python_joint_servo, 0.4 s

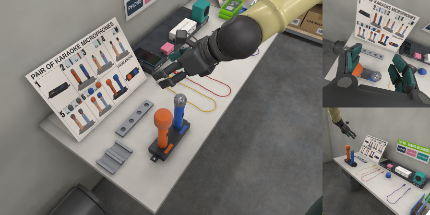R joints 141 16 58 119 80 45 89, 674 143 342, 64 27 -72, 37 -93 -1, 79. Torso joints 638. Base. Camera 287 469 815, 49 -38 -79, -61 -79 1
arm.servo_j([2.468, 0.273, 1.019, 2.070, 1.397, 0.788, 1.547])
arm.gripper.move(0.079)
torso.move(0.638)
base.move(0.000, 0.000, 0.000)

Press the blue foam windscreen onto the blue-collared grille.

arm.servo_j([2.495, 0.390, 0.965, 2.020, 1.477, 0.803, 1.389])
arm.gripper.move(0.082)
